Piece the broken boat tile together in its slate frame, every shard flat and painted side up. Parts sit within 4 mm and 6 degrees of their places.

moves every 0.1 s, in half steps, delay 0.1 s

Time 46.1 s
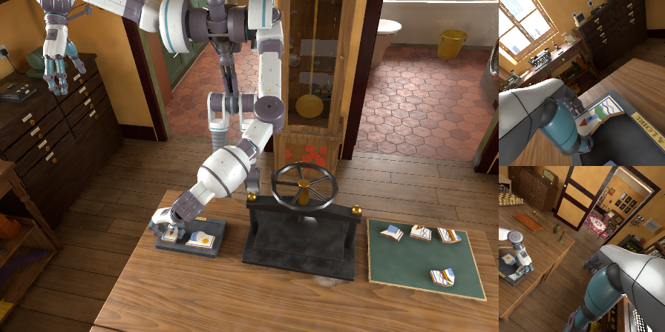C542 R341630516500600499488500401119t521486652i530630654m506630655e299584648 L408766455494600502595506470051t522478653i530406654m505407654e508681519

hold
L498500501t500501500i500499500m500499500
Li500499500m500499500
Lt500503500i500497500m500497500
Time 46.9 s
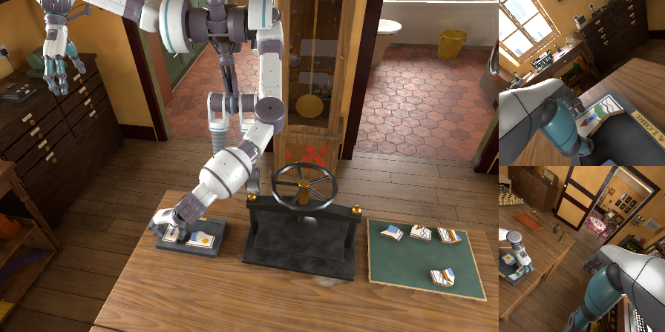C542 R341631516500600500488500401119t521486652i530630654m506630655e299584648 L408766455492600502595508470061t521483653i530401655m505402655e508682520

L500486500
L506480503t500501500i500498500m500498500
L516478512500498500500
L535476524500494500500e576482496
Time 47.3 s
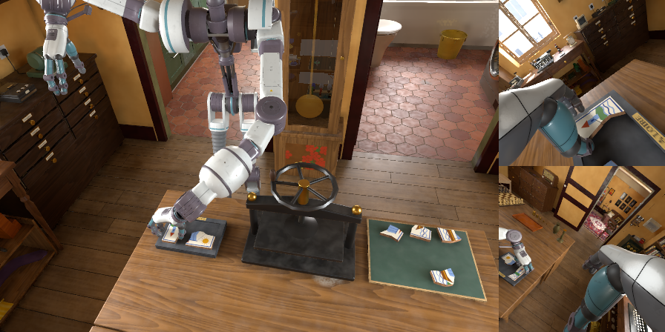C542 R341630516500600499488500401119t521486652i530630654m506630655e299584648 L408764455493600502595508470062t521483653i530401655m505401655e510681519

L560466539500490500500t500501500
L582456554500488500500
L599460568502486499500
L604464572503486501500e650466529
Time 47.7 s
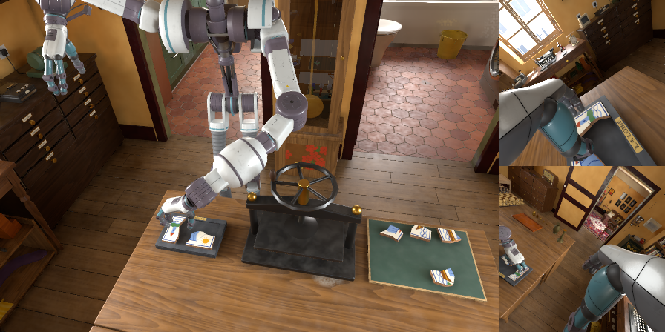C542 R341631516501600499488499401119t521486652i530630654m506630655e299584648 L419757463493600500597507476064t521484653i530400655m505399655e532676520

L606468573503486501500e644462537
L606474573503486501500e635466547
L606480573502488499500e626470554
L608480572502488499500e618472561
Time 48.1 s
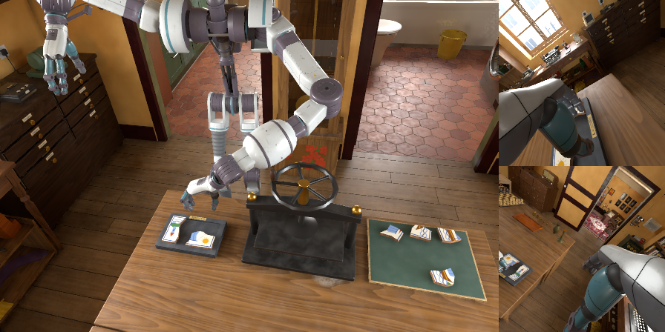C542 R341630516501600499488499401119t521486652i530630654m506630655e299584648 L441751478493600499599506487065t521485653i530400655m505399655e563668527

L612480570502488499500e613472569
L613484569504490500500e608472576
L614486566504492500500e602472580
L614488561502490499500
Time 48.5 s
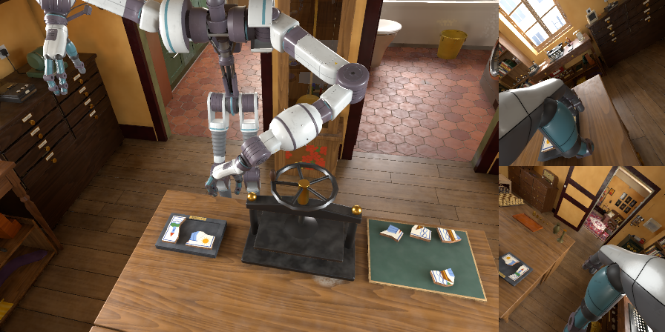C542 R341631516501600499488499401119t521486652i530630654m506630655e299584648 L464746492494600499600506496065t521485653i530400655m505399655e588662542

L616490558502490499500
L619490554502490499500
L622490547503490498500e576468599
L621494538503490498500e567466596
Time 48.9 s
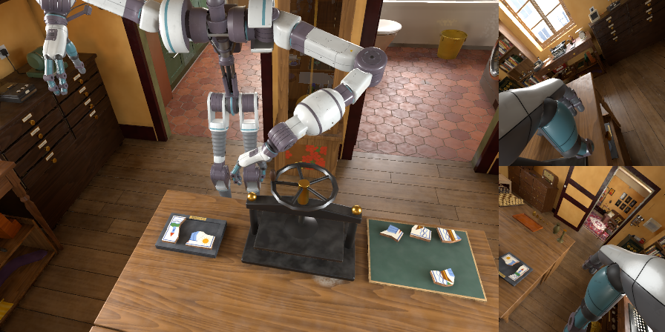C542 R341630516501600499488499401119t521486652i530630654m506630655e299584648 L489744505494600499600506503065t521485653i530400655m505399655e608657562

L615498528502490499500e555470591
L600502521502492499500
L577498509501494497500
L549502504501496497500
